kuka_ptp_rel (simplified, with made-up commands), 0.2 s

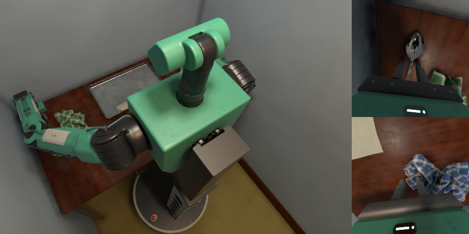R joints 11 42 -11 94 42 -96 -79, 515 -457 892, 0 0 -100, 100 -1 0, 31. L joints 52 33 -58 34 64 -69 -3, 691 490 812, 0 1 -100, 0 -100 -1, 31. Torso joints 810. Base. Camera -197 282 1996, 36 -34 -87, -57 -82 9

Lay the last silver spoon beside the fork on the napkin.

L: PTP_REL {A1 0.08, A2 -0.15, A3 -0.01, A4 -0.19, A5 0.01, A6 -0.08, A7 -0.07}
L: GRIP(20.0)
